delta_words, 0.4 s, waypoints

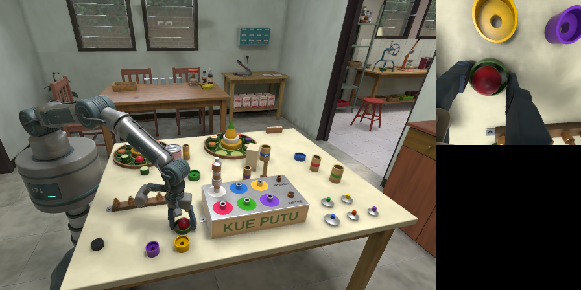R -160 677 649, -10 100 0, -100 -10 0, 67. Base. Camera 694, 1 45 89, 100 -1 0

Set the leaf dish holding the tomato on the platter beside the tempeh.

R left 5 up 35 near 5 tipaway 0 close 2 B501501500
